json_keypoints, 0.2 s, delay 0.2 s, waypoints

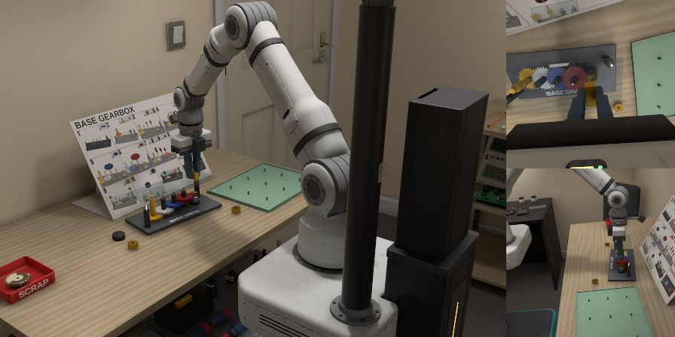R 623 -172 873, 0 -1 -100, -15 -99 1, 15. Base. Camera -466 941 1511, 57 -73 -37, -79 -61 0
{"arm": {"points": [623.0, -171.6, 993.3, 625.2, -154.9, 873.2, 619.9, -189.7, 873.4]}, "base": [0.0, 0.0, 0.000]}

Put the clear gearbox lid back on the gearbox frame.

{"arm": {"points": [623.6, -172.3, 987.6, 624.7, -162.8, 867.6, 621.6, -182.6, 867.7]}, "base": [-0.2, 0.0, 0.000]}
